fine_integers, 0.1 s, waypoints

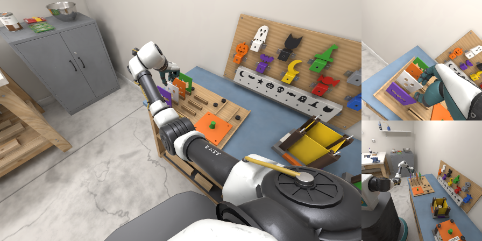R 652 -290 191, 4 -5 -100, 49 -87 6, 26, tips 15 26 124, 24 67 125, 7 67 125, -10 40 66, -22 39 60. Base. Head -29 49. Camera 79 -40 642, 55 -31 -77, -48 -88 2
65211,-29034,19095,29840,7830,397,2601,1545,2636,12445,2372,6735,12511,661,6738,12502,-965,4005,6597,-2155,3903,5983,0,0,0,-4991,8514

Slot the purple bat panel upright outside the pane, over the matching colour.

66286,-27031,18363,30233,6125,332,2628,1556,2578,12428,2335,6750,12500,749,6817,12429,-966,4006,6610,-2141,3942,5883,39,6,15,-5002,8485
